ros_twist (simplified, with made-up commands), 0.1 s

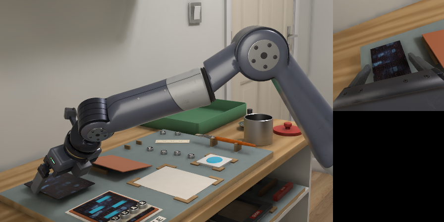R 735 43 46, 60 -32 -73, -47 -88 0, 110. Camera 297 832 414, 21 -95 -25, -98 -21 -4

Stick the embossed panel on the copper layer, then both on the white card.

twist: {linear: {x: 0.003, y: -0.002, z: 0.001}, angular: {x: -0.01, y: 0.01, z: -0.09}}
gripper: {position: 0.096}
